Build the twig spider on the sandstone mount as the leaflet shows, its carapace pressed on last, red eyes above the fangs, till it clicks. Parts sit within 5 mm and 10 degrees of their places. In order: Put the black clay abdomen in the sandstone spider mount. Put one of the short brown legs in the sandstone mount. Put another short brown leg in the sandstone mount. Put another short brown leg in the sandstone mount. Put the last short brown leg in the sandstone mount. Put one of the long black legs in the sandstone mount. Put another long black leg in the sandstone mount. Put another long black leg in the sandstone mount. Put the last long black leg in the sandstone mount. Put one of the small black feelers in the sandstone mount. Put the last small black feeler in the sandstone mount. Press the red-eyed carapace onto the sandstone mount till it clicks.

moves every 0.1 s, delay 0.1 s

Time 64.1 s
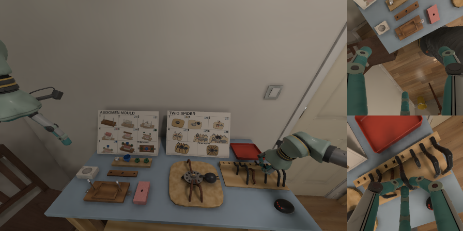C531 R615634346503595530546526415012t500487646i516509647m491505646e638562263 L399561312500600500600500500142t500582647i571459647m429459647e364527256

R503499498
hold
hold
R499500499501500499500
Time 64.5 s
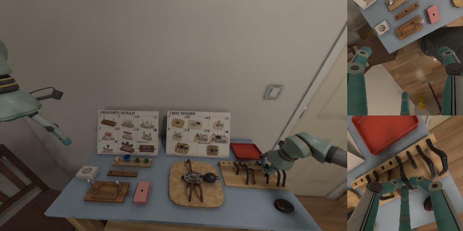C531 R617634345503595530546525415012t500487646i516509647m491505646e638562263 L399561312500600500600500500142t500582647i571459647m429459647e364527256

R499502498501500498500
R499503498
R499503498501499499500
R499503499
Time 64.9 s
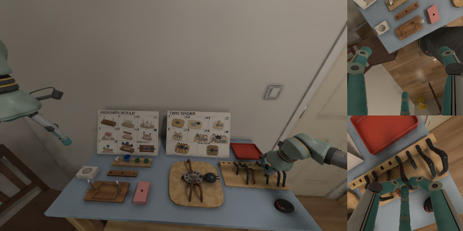C531 R617635345505595531546525415012t500487646i516509647m491505646e638562263 L399561312500600500600500500142t500582647i571459647m429459647e364527256

R500504499
R500505499
R500504499
Re499498504
